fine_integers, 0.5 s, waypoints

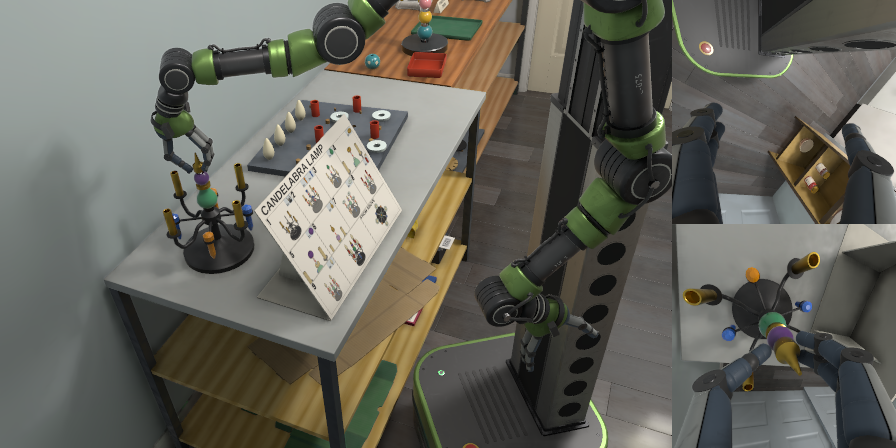R 728 -255 1042, -25 7 -97, -93 25 26, 27, tips 0 -23 145, 12 21 147, -12 21 147. L 20 222 752, -39 0 -92, -92 0 39, 126, tips 0 75 145, 12 -74 147, -12 -74 147. Base. Camera 559 1006 1810, -9 -78 -62, -98 17 -7
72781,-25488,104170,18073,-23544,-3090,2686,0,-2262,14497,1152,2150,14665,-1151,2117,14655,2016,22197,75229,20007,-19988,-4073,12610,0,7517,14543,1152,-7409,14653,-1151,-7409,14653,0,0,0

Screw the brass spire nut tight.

72576,-25561,104103,9030,-28979,-3843,1963,0,-1762,14410,1151,1532,14584,-1152,1627,14585,2030,22216,75223,20008,-19989,-4075,12610,0,7518,14543,1152,-7409,14652,-1152,-7409,14653,10,10,2
